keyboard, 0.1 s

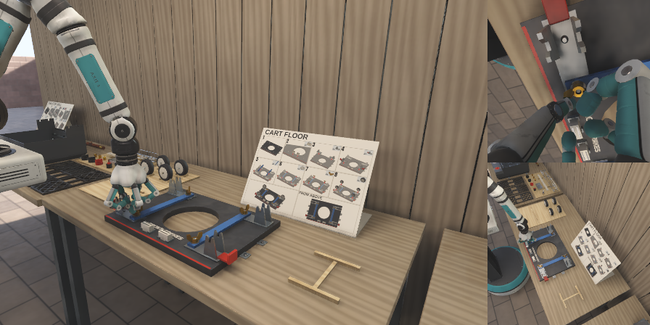R -339 404 864, 0 100 0, 96 0 -29, 23, tips 0 4 144, 26 -8 108, 16 22 109, -16 22 108, -26 -8 109. Base. Camera 464, 0 28 96, 100 -1 0

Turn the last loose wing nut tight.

> a2 w9 x2
